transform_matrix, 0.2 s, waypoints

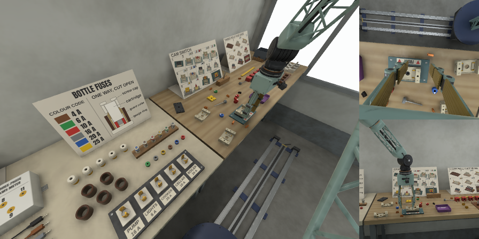R 729 50 80, 1 0 -100, -87 50 -1, 74. Base. Camera 55 238 602, 65 24 -72, 35 -94 0
matrix: -0.501 -0.865 0.012 0.729 -0.865 0.501 0.003 0.050 -0.009 -0.009 -1.000 0.080; gripper: 0.074
base: 0.000 0.000 0.000

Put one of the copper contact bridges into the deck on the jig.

matrix: -0.527 -0.850 -0.001 0.690 -0.850 0.527 -0.002 0.037 0.002 0.000 -1.000 0.072; gripper: 0.043
